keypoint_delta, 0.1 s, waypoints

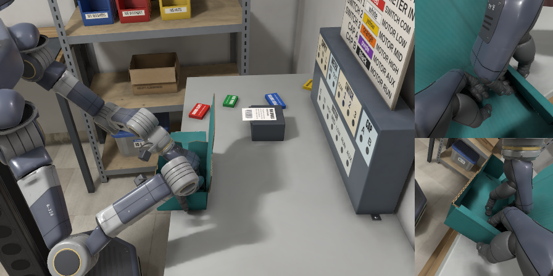R -96 797 730, 2 100 -5, 3 5 100, 5, tips 14 39 123, 21 57 124, 4 59 123, -12 60 120, -27 62 109. L -91 798 804, 2 99 -11, -99 3 12, 11, tips 16 -37 122, 21 -62 124, 4 -63 123, -12 -66 121, -27 -69 109. Base. Camera 1614, -3 61 79, 100 4 0

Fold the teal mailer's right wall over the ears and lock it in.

R501505502497501501497501492t503519492i499489497m500498500r500500501l501499499 L501516500482499502501501500t499508502i500497501m500499502r500499501l500500500 B500500500
